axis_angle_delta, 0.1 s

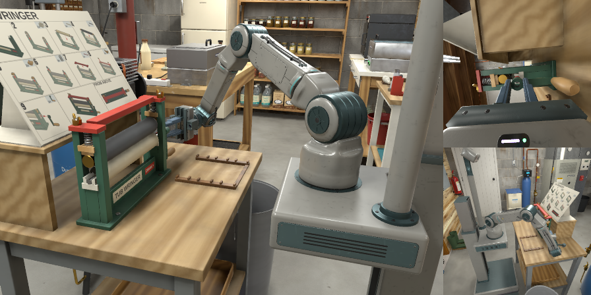R 563 -140 114, 26 97 0, 0 0 -100, 25. Base. Camera 92 895 461, 25 -91 -34, -96 -27 2

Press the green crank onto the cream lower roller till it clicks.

position: 0.0 0.4 0.1; rotation: -0.64 -0.17 0.75 0.4; gripper: 0.0
base: 0.0 0.0 0.0
